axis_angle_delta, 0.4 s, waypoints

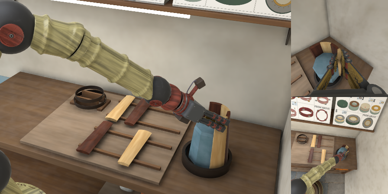R 674 -273 209, 73 -36 -58, -38 -92 8, 11. Base. Camera -133 -713 839, 62 59 -52, 70 -72 1

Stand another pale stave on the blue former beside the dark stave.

position: 0.1 -0.1 -0.7; rotation: -0.25 -0.97 0.05 0.1; gripper: 0.0
base: 0.0 0.0 0.0
